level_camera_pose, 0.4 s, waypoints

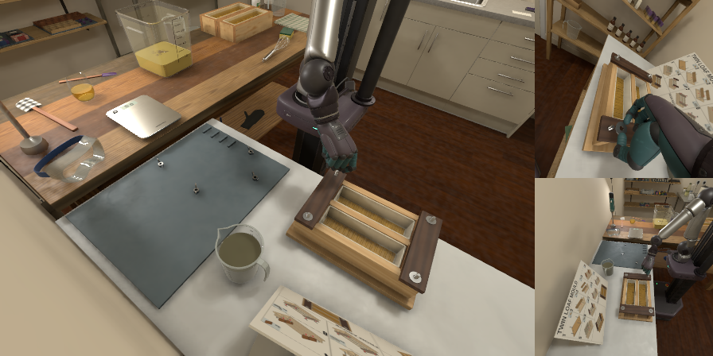R 207 494 473, 0 100 0, 60 0 -80, 8, tips 18 30 107, 18 62 108, 7 45 65, -10 42 58, -22 42 52. Base. Camera 625, 4 76 65, 100 -5 0
R552623368500600500560500420008t500500500i500500500m500500500r500500500l500500500 B500500500

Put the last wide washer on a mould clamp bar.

R554627369500600500559500419000t500503498i501496498
